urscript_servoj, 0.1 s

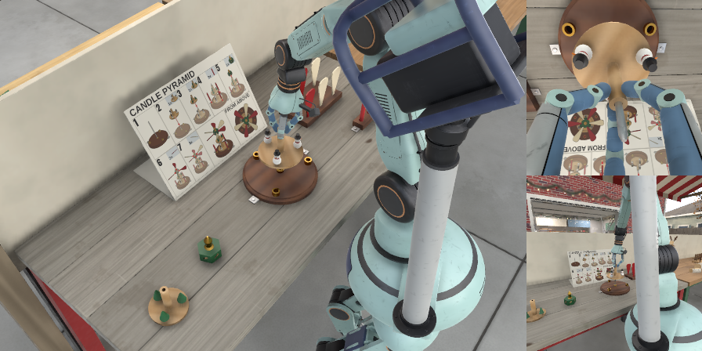R joints 36 11 120 14 43 -86, 337 -217 187, 8 5 -100, 76 65 10, 14, tips 0 -13 146, 15 9 146, -13 8 146. Torso joints 285. Base. Camera 37 782 1149, 23 -63 -74, -94 -33 -1
servoj([0.6218, 0.1856, 2.0861, 0.2429, 0.7450, -1.4992])
rq_move(229)
set_thumb([0.000, -0.013, 0.146])
set_index([0.015, 0.009, 0.146])
set_middle([-0.013, 0.008, 0.146])
set_torso([0.285])
set_base([0.000, 0.000, 0.0000])

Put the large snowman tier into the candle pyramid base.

servoj([0.6723, 0.2474, 2.0805, 0.3728, 0.7555, -1.6493])
rq_move(255)
set_thumb([0.000, -0.010, 0.145])
set_index([0.003, 0.004, 0.140])
set_middle([-0.004, 0.007, 0.142])
